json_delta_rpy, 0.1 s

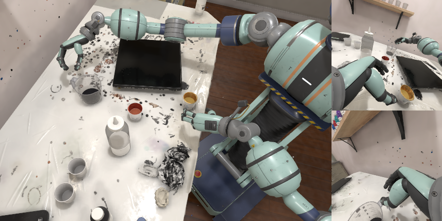R 638 -636 128, 46 62 -64, 84 -54 9, 26, tips 15 27 124, 21 67 125, 4 67 125, -12 68 122. L 354 -188 126, -38 -66 -65, -87 48 2, 70, tips 15 -4 124, 24 -89 126, 6 -89 125, -10 -40 66. Camera 776 78 849, -38 -39 -84, -79 60 8

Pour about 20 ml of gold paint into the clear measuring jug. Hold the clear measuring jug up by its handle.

{"right": {"position": {"x": -4.9, "y": -3.6, "z": -8.6}, "rotation": {"roll": 2.7, "pitch": -0.8, "yaw": -1.8}}, "left": {"position": {"x": -4.9, "y": -6.8, "z": -11.7}, "rotation": {"roll": -2.3, "pitch": 1.1, "yaw": -0.7}}}
